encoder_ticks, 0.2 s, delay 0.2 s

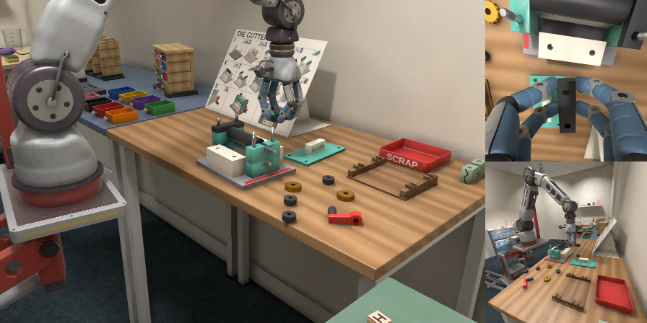R joints 0 28 105 0 47 -107, 830 -4 939, 0 0 -100, -28 96 0, 17, tips 19 -16 145, 18 17 146, -18 17 146, -18 -16 146. Torso joints 383. Base. Camera 182 -938 1279, 46 80 -38, 87 -50 0
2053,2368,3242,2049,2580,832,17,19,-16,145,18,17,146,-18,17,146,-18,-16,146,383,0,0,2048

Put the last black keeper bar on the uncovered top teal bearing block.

2122,2244,3360,2047,2588,837,2,19,15,127,18,-28,114,-18,-28,114,-18,28,115,383,0,0,2048
